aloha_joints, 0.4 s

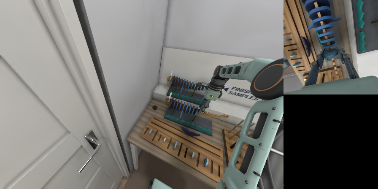R joints 9 40 13 79 -9 62 -84, 610 1 172, 0 1 -100, 100 0 0, 51. Torso joints 353. Base. Camera -4 172 699, 69 34 -64, 44 -90 0
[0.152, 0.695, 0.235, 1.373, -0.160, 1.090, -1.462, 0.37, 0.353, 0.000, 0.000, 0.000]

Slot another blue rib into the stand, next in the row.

[0.143, 0.729, 0.219, 1.406, -0.162, 1.020, -1.460, 0.31, 0.354, 0.000, 0.000, 0.000]
